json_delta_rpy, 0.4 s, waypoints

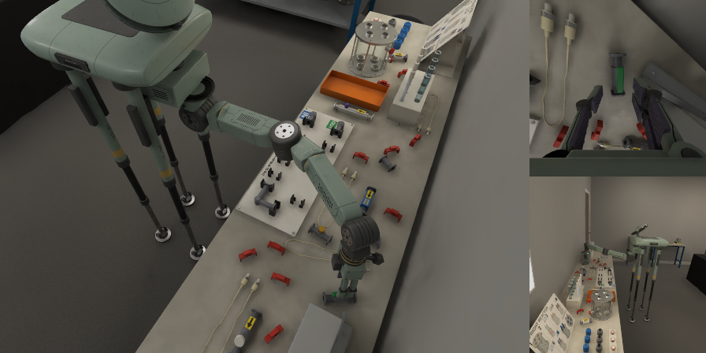R 871 -321 108, 6 -14 -99, 45 -88 15, 49. Base. Camera 805 -709 1080, -25 53 -81, 91 41 -1

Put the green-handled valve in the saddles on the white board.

{"arm": {"position": {"x": 7.9, "y": -8.4, "z": -72.3}, "rotation": {"roll": 0.1, "pitch": -0.5, "yaw": 1.4}}, "base": {"forward": 0.0, "left": 0.1, "turn_left": 0.0}}
